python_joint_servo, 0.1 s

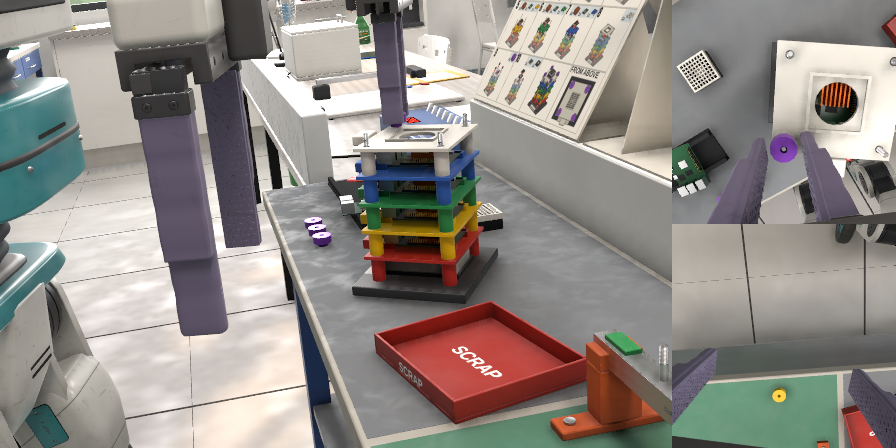R joints -28 111 26 105 107 -82 23, 403 -429 208, 0 0 -100, 0 100 0, 128. L joints 92 22 -84 80 91 -97 -132, 520 100 195, 0 0 -100, -17 -99 0, 33. Torso joints 380. Base. Camera 510 -901 379, -7 95 -30, 99 4 -11
right.servo_j([-0.487, 1.934, 0.455, 1.826, 1.867, -1.436, 0.403])
right.gripper.move(0.128)
left.servo_j([1.606, 0.389, -1.468, 1.395, 1.582, -1.693, -2.301])
left.gripper.move(0.033)
torso.move(0.380)
base.move(0.000, 0.000, 0.000)

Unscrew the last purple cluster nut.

left.servo_j([1.605, 0.389, -1.468, 1.396, 1.580, -1.691, -2.300])
left.gripper.move(0.021)
